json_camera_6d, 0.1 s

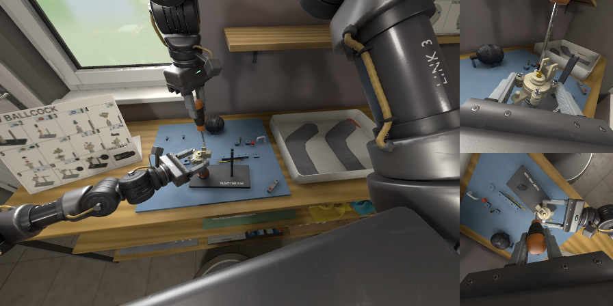R -90 -120 429, 1 65 76, -50 66 -55, 28. L -112 16 554, 70 -37 61, 70 54 -47, 72. Base. Head -16 50. Camera 1397, 0 -65 -76
{"right": {"position": [-0.090, -0.120, 0.429], "rotation": [0.864, 0.376, -0.334, -0.503, 0.663, -0.555], "gripper": 0.028}, "left": {"position": [-0.112, 0.016, 0.554], "rotation": [0.159, -0.751, -0.641, 0.698, 0.544, -0.465], "gripper": 0.072}, "base": [0.000, 0.000, 0.000], "head": [-0.280, 0.865]}

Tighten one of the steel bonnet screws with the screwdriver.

{"right": {"position": [-0.090, -0.122, 0.427], "rotation": [0.867, 0.372, -0.332, -0.498, 0.665, -0.557], "gripper": 0.000}, "left": {"position": [-0.113, 0.017, 0.555], "rotation": [0.160, -0.752, -0.639, 0.699, 0.544, -0.464], "gripper": 0.062}, "base": [0.000, 0.000, 0.000], "head": [-0.279, 0.865]}
